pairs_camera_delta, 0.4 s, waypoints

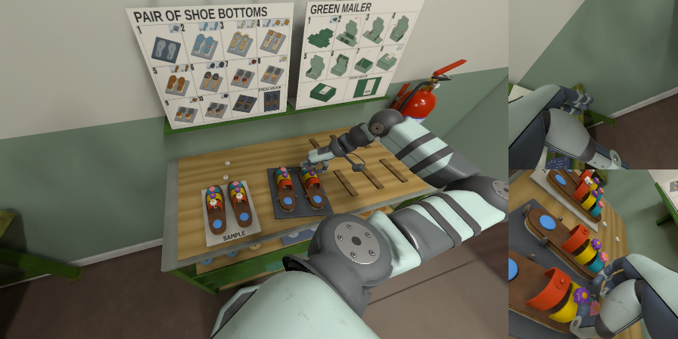R 216 7 633, 0 64 77, -98 -14 12, 18, tips 14 18 91, 14 61 92, 5 37 62, -9 34 55. L -530 238 254, 0 65 76, 66 57 -49, 81, tips 13 10 103, 18 -89 104, 3 -89 105, -11 -90 102. Base. Head -41 49. Camera 1454, 0 -65 -76

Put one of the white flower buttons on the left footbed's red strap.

R: position x=-85 y=-26 z=+13 rotation rx=-0.2 ry=+5.2 rz=+6.7 grip=+1 thumb thumb_x=+0 thumb_y=+0 thumb_z=+0 index index_x=+0 index_y=+0 index_z=+0 middle middle_x=+0 middle_y=+0 middle_z=+1 ring ring_x=+0 ring_y=+0 ring_z=-1 | L: position x=+0 y=+0 z=+0 rotation rx=+0.1 ry=+0.0 rz=+0.0
